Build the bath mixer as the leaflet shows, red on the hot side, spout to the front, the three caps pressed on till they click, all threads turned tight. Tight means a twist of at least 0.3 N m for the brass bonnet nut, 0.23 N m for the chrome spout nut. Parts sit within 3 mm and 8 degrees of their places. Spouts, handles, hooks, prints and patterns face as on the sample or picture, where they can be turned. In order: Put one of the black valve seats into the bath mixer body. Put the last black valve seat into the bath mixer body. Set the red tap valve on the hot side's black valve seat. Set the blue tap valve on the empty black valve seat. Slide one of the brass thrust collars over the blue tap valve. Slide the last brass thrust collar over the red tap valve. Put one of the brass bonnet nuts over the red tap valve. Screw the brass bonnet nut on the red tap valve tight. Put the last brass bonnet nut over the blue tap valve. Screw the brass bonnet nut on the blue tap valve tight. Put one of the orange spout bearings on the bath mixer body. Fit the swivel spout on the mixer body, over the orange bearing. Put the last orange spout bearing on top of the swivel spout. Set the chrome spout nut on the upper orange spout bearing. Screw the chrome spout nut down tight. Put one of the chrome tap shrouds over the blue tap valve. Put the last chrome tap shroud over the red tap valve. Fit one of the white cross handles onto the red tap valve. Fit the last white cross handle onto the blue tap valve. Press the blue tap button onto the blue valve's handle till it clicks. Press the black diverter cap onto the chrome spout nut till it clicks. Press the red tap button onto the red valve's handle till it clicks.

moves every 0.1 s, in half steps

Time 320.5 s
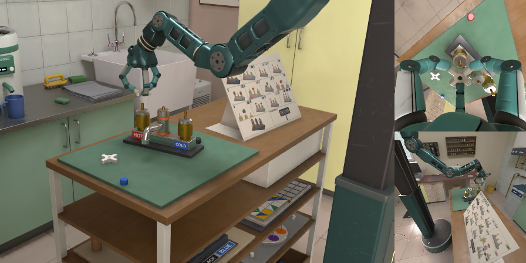C520 R456593599497600507598504480041t500472637i524514636m474515637e520553547

Ri480491488m522486484
Ri480491488m522486484
Ri480491488m522486484
Ri480491488m522486484
Ri481491488m522486484
R500502500t500516490i478490485m525484480
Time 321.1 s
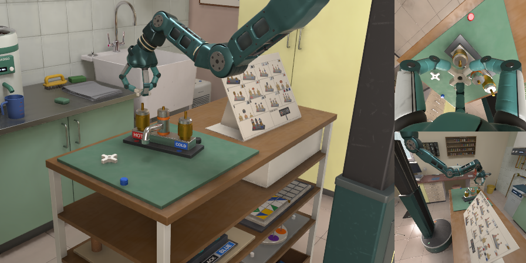C520 R456593599497600507598504480041t500472637i524514636m474515637e521553547

R499518502500502500500t500518489i476488483m527483477
R499534504498504499500i475488483m527483478
R499538502i475488483m527483478
R499530502i475488483m527483478
